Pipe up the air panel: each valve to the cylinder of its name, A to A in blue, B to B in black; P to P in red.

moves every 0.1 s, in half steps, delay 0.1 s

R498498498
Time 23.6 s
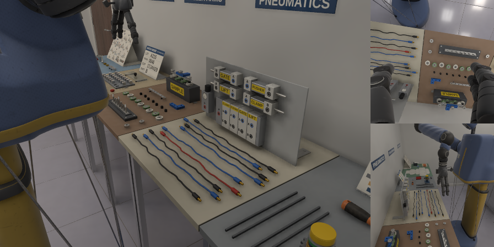C525 R434550586500600500440500580152t500408677i515590678m485590678e512439516

hold
hold
R498498500
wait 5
R501498496t500501500i500499500m500499500
R516500483t500509500i500491500m500491500e512480482
R533502468t500512500i500488500m500488500e522462464
R551502451t500511499i500489499m500489499e545472452
R564504438t500508499i500490499m500490499e565492444
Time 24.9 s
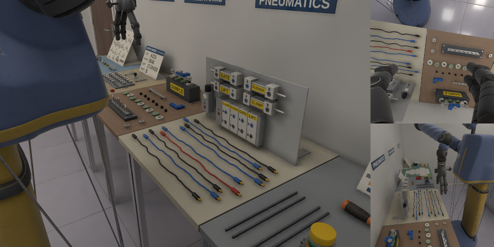C525 R439551581500600500440500580139t500419677i515580679m485580679e514434512

R575506432t500506500i500489500m500489500
R580508429t500506500i500488500m500488500
R580508427t500506500i500488500m500488500
R576508428t500507500i500488500m500488500e569502424
R576508430t500508500i500488500m500488500e563498423
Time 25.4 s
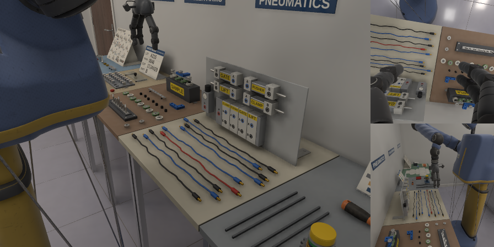C525 R460553562499600501440499580111t500429677i515562678m485562678e534434494

R578508430t500509500i500488500m500488500e564502417
R578508430t500509500i500488498m500488498
R580508429t500509500i500488492m500488492
R580508431t500509500i500488487m500488487e553508409
R578508430t500510500i500488485m500488485e550506406
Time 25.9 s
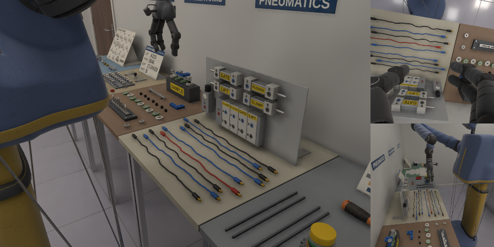C525 R482556543499600501440499580078t500442677i515543673m485543673e551435471

R576506430t500510498i500489490m500489490e546508403
R578506430t500512491i500489495m500489495e543512399
R578508428t500512485i500491498m500491498e540514396
R578508428t500511484e536516395
R578508430t500510490i500496500m500496500e532516394
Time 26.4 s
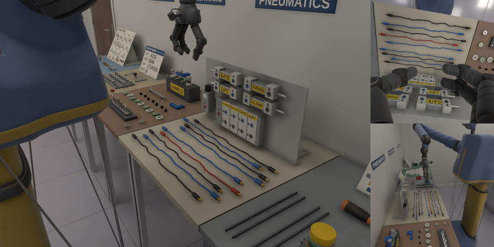C525 R504559523499600501440499580043t500461665i515526660m485526660e563437443

R577508432t500508496i500498500m500498500e526518395
R578506430t500507499e512496394
R578506430t500505500e501482396
R575504432t500505500e503494396
R578506430i500498499m500498499e505514395
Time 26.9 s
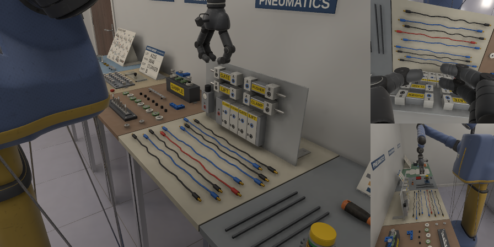C525 R527561503499600501440499580029t500472658i515524660m485524660e568437414

R580508431i500499500m500499500e505524397
R577508432t500502499i500498499m500498499e502528402
R570506437t500501500i500501500m500501500e500528412
R561506443e497526424
R548502455e494516440
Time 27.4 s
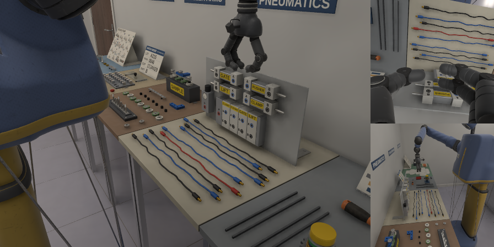C525 R548564485499600501440499580025t500475658i515523660m485523660e569442387

R535502466
R518498483
hold
hold
hold
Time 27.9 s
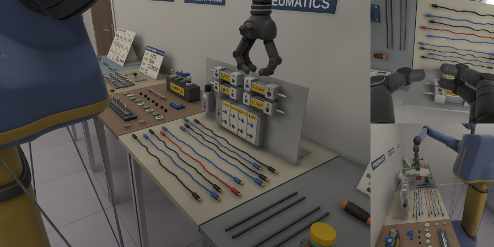C525 R555565479499600500440499580025t500476658i515523660m485523660e568445378

hold
hold
hold
R494494501
hold
hold
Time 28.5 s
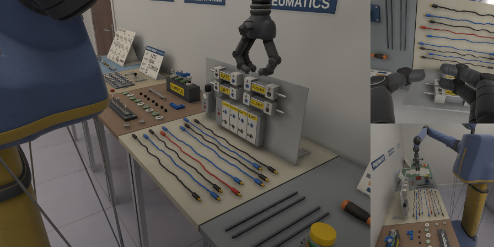C525 R554565479500600500440500580025t500476658i515523660m485523660e568445378

hold
B499502500
B497508500
B493518499
B489528498
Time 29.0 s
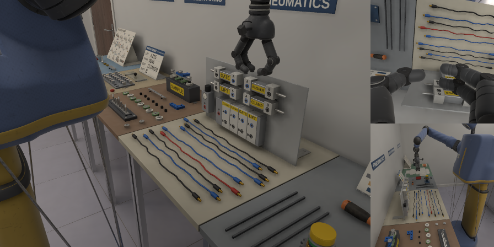C525 R553565480499600500441499580025t500476658i515523660m485523660e566445379

B486537498
B483546498
B480552498
B478557498
B476561498
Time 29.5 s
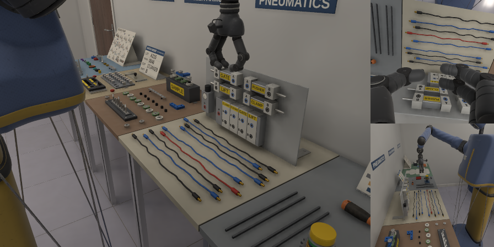C525 R531564493500600500441500581025t500476658i515523660m485523660e547444390

B476563497
B476562497
B476562497
B478558498
B480553498
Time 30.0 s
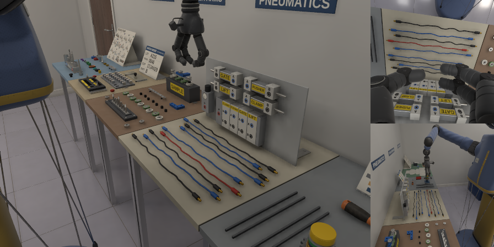C525 R501564510500600500442500581025t500476658i515523660m485523660e516445407

B482545498
B485539498
B489530499
B492520499
B496510500
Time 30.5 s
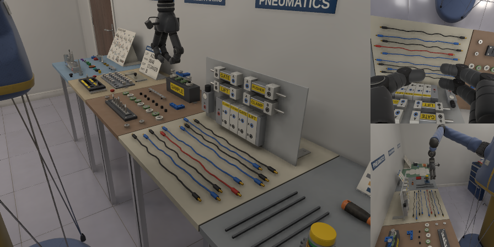C525 R482564521500600500442500582025t500476658i515523660m485523660e495445419

hold
hold
hold
hold
hold
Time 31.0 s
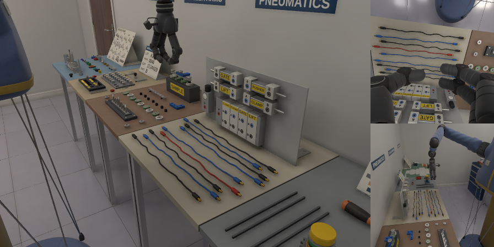C525 R482565522499600500442499582025t500476658i515523660m485523660e492445421

hold
hold
hold
R500514510500498500500
R501532525500494500500
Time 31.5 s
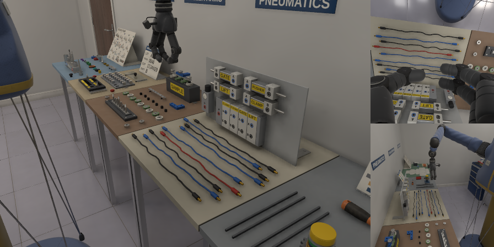C525 R481565522500600500442500582025t500476658i515523660m485523660e492445421

R502548539500482498500
R502558547500470498500e520526553
R504564548502464498500e517526555
R504566548502462498500
R506566548502460498500
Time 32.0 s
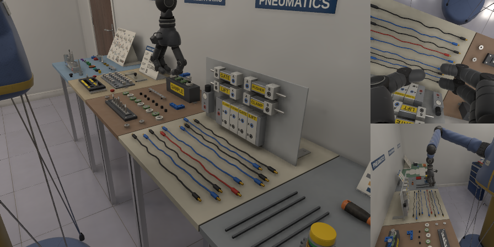C525 R483580534500600500425500566025t500476658i515523660m485523660e497450435

R506566548502460498500
R506566550502462498500
R504566550504462499500e511536555
R506566548504462499500
R506566550504462499500
